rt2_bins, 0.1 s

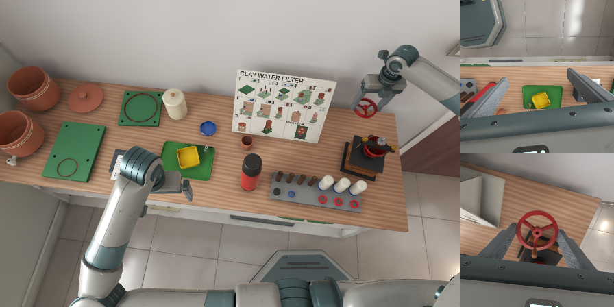R 746 -157 879, -1 0 -100, -5 -100 0, 88. L 363 563 994, 0 0 -100, 0 100 0, 128. Base. Camera 140 375 1827, 40 0 -92, -1 -100 0

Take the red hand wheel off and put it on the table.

0 128 128 106 128 127 118 100 128 128 128 128 128 128 0 128 128 128
